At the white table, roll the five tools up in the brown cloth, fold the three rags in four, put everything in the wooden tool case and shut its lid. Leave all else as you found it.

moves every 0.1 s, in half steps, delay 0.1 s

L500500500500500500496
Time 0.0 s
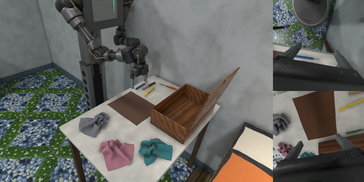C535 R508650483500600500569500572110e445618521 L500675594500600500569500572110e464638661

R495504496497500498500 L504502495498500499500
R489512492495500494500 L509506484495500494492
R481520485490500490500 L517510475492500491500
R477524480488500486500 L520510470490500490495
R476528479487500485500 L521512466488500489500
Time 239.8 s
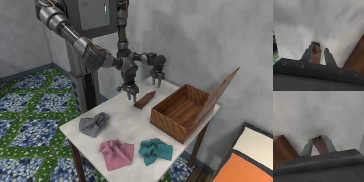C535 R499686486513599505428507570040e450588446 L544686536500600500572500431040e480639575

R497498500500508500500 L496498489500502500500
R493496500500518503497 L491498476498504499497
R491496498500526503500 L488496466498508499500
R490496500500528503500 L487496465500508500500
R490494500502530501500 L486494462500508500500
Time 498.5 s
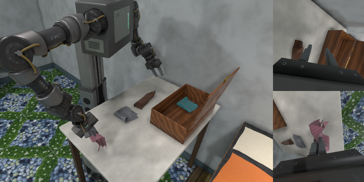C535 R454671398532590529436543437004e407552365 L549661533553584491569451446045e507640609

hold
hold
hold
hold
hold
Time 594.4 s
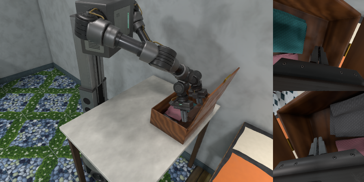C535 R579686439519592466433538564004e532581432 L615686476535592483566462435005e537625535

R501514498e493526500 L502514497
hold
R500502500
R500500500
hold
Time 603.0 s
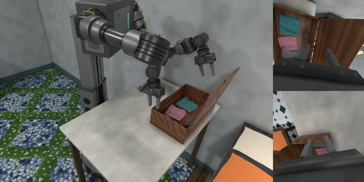C535 R527653432509599491424513563040e514554389 L613624476535589472564455437055e543620533

R427502477506496505500 L515446477497500500500
R432502481504496505500e461502462 L517446475496502499500
R432506481504494505500e460504467 L517446471496502499500e524454475
R433506482504494505500 L521446469497502500504
R432512481504496505500 L523454467497502500500
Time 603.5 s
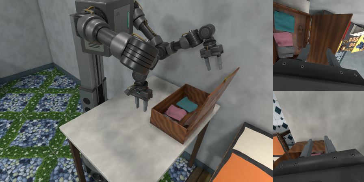C535 R509654427506600495421508560040e503555378 L616611469535589470563454438055e548609526

R437508480504496505500 L525452464497502500505
R437512480504496505500 L524468468
R439510484504494505500 L526478472497500500500
R445510486 L525488474
R451510488503496502500 L527496475
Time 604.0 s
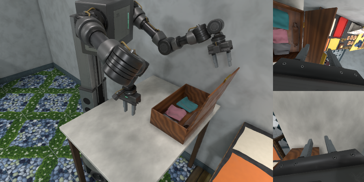C535 R494657422502600498418503557040e490560370 L622603461534588468563453438060e553597520

R458508488503496502500 L524500478
R466506489 L519500482
R479504494500498503500 L511498488
R491502498
hold
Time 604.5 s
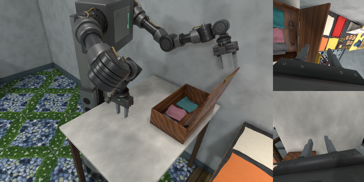C535 R485658420500600500417500555040e480563365 L627602456534588468563453438060e555591517

L500500503
hold
L498500493499502502497
L492500481496504505497
L491500478495504506500
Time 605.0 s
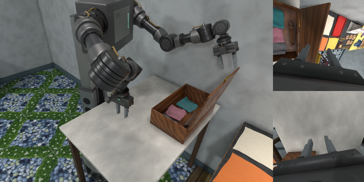C535 R485658420500600500417500555040e480563365 L627602455532588466563453438057e554590516

L495500486
Le505498504
hold
Le510498510
Le511492508
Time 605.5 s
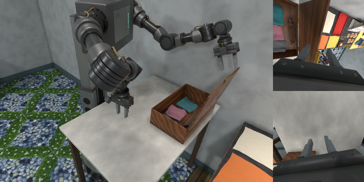C535 R486658420500600500417500555040e480563365 L626602453530589465563454438057e555589516

Le516486509
Le517482511
Le518478509
Le520474510
Le523470513
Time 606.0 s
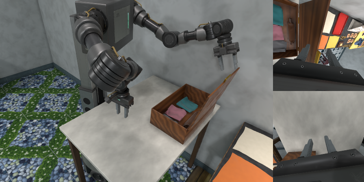C535 R486658420500600500417500555040e480563365 L626603454531588465563454438057e558586518

L500498500e526464515
Le527462518
Le528454519
Le529452522
Le527450521
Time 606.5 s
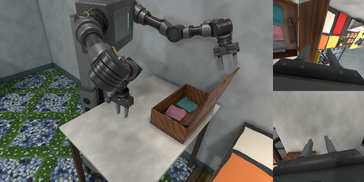C535 R486658420500600500417500555040e480563365 L626602453531588465563453438057e566575522

L496500492495502504500e519460515
L488500476491506508497e509466502
L485500463489508512500e502470494
L485500461489508512496e499474492
L487504465490508510500
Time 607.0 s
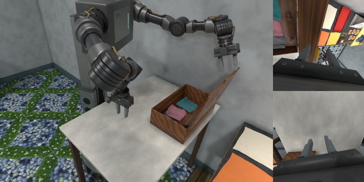C535 R486658420500600500417500555040e480563365 L624603449524588459564453439053e568567523

L489506469488508509497
L489512472490506507500
L491516473491506508500
L493518477492506507500
L495514481492504507500
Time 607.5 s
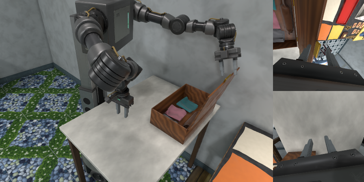C535 R486658420500600500417500555040e480563365 L621605441515586451564453439050e567564521

L494512488495502504500
L496506495499502502497
hold
L502498501500500500500
hold
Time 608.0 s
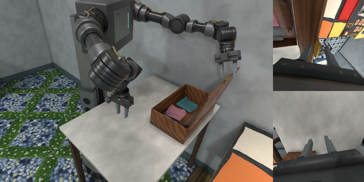C535 R486658420500600500417500555040e480563365 L621607439512585448563453438047e567563520

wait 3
L504500505501498498500
L507500508502498497500
L509502512504496495500
L512500511506496495500
L512502511506496495500
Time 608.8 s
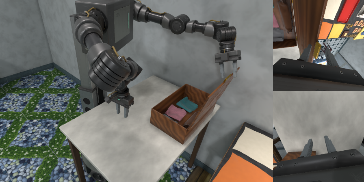C535 R486658420500600500417500555040e480563365 L622607440514585450564453439047e567564521

L510500510505496496500
L509504512504496495500
L509502512504496495500
L509502512504496495500
L510502510505496496500
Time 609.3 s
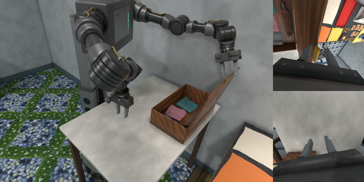C535 R486658420500600500417500555040e480563365 L624608443520587454564453439047e567565522

L510504510506498495500
L510502510506498495500
L509504512504496495500
L509504512504496495500
L508506509504498495500
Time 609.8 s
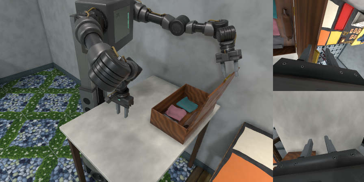C535 R486658420500600500417500555040e480563365 L627609445524588458564453439047e567566522

L508504509504498495500
L506508509504498498500
L506508509504496498500
L506510509502496497500
L506510509502498497500
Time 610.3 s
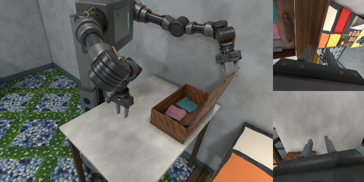C535 R486658420500600500417500555040e480563365 L628611447528588462564453439047e568567523

L504510508502498497500
L504508508
L502510507502498497497
L502510507
L502512507
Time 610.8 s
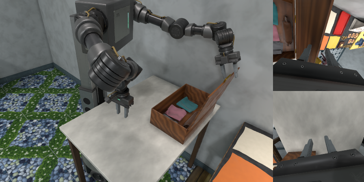C535 R486658420500600500417500555040e480563365 L630613449531588464564453439047e568571524

L502512507503498500500
L502512507
L502510507502498497500
L502510507
L502510507502498497500
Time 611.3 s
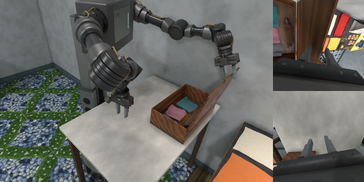C535 R486658420500600500417500555040e480563365 L630616451533588466564453439044e568574525

L502510507
hold
hold
hold
hold
Le492520497
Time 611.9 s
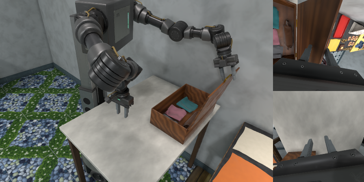C535 R486658420500600500417500555040e480563365 L631618452534588467564453439044e568575525

Le483540492
Le474554488
L502500501e471552485
Le471546485
Le472538484
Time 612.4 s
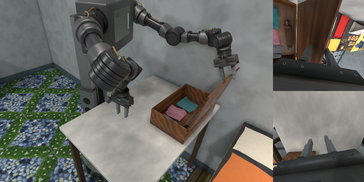C535 R486658420500600500417500555040e480563365 L631618452533588467564453439044e563583524

Le472532484
Le475526483
Le478520483
hold
hold
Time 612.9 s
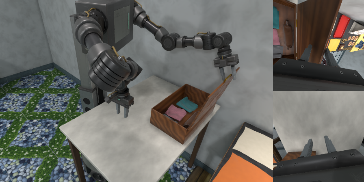C535 R486658420500600500417500555040e480563365 L631618452533588467564453439044e557591520

hold
hold
L498500503500500500494
L495498506
L494498508501500498500
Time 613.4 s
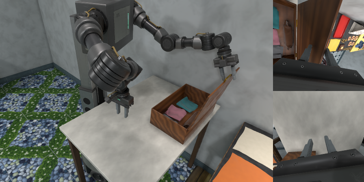C535 R486658420500600500417500555040e480563365 L631618452533588467564453439039e556591519

L493498510
L490500510
L489498512
L490498510
L490498510500500500497
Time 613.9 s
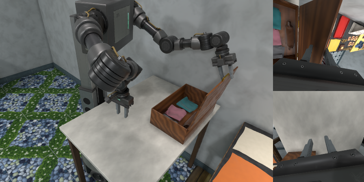C535 R486658420500600500417500555040e480563365 L629617454534588467563453439038e555595520

L491498508
L490498510
L490500510
L490500510
L491500508
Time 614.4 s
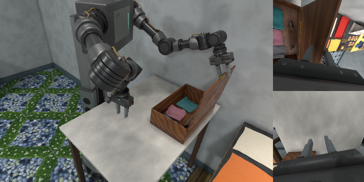C535 R486658420500600500417500555040e480563365 L626617457534588467563453439035e553599521

L491498508
L490498510
L490498510500500500497
L490498510
L491500508
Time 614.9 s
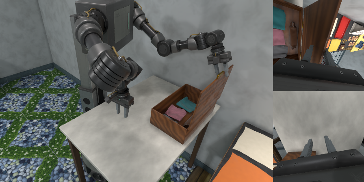C535 R486658420500600500417500555040e480563365 L624616459534588468563453439032e552602522

L491500508
L491500508
L490500510
L490500510
L490500510
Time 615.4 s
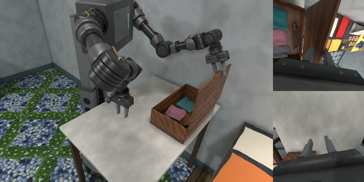C535 R486658420500600500417500555040e480563365 L622616461534588467563453439032e550604522

L491500508
L491500508
L491500508
L490500510
L490500510500500500497
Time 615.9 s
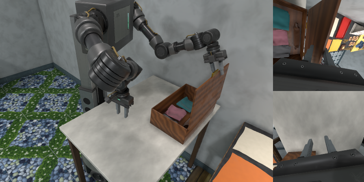C535 R486658420500600500417500555040e480563365 L619616463534588467563453439032e548607523

L490500510
L491500508
L493500510
L493502510
L490502510
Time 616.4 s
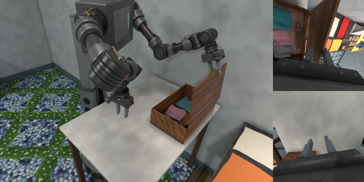C535 R486658420500600500417500555040e480563365 L617616465534588467563453439029e547609523

L490502510
L490502510
L491500508
L491502508
L491502508
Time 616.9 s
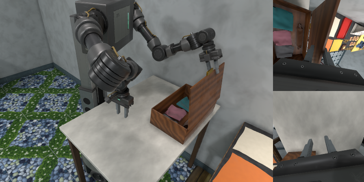C535 R486658420500600500417500555040e480563365 L615617467534588467563453439029e545611523

L490504510
L491502508498500499500
L491502508
L491502508
L491502508
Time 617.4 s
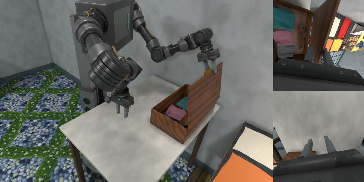C535 R486658420500600500417500555040e480563365 L613617469535588467563452439029e543614524

L491502508500500500497
L490502510e496512512
L490504510e496512512
L492504511
L491502508
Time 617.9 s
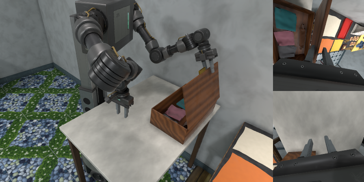C535 R486658420500600500417500555040e480563365 L611618472535588467563452439026e541616526

L492502507
L492504507498500499500
L491504508
L490504510500500497500
L491502508500500497500
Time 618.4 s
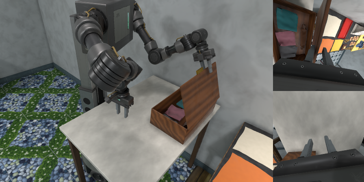C535 R486658420500600500417500555040e480563365 L609619474535587466563451440026e539619527

L491504508498500499500e494512511
L491504508e494512511
L491504508498500499500
L494504508
L494504508498500499500
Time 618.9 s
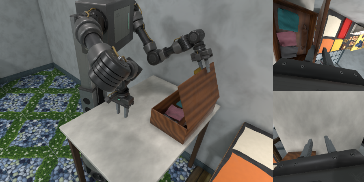C535 R486658420500600500417500555040e480563365 L606620476537586465562450440026e537621529

L491504508498500499500
L491506508
L491504508500500497500
L492504507e495512514
L492504507498500499500e493512515
